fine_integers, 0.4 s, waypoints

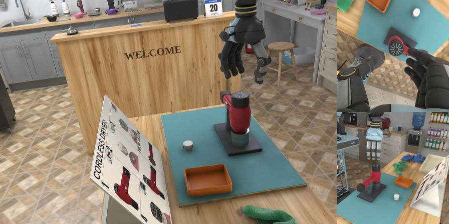R 680 -81 289, -1 0 -100, 58 -82 0, 77, tips 0 -54 176, 30 47 178, 0 47 178, -30 47 178. Camera 861 810 634, 8 -88 -46, -99 -3 -10
68034,-8085,28876,29926,9550,-211,7712,0,-5376,17577,3034,4667,17799,0,4666,17798,-3034,4666,17798

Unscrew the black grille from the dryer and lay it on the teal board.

69601,-8214,25907,31354,1486,-55,6885,0,-4975,17578,3034,4789,17796,0,4788,17796,-3034,4787,17796
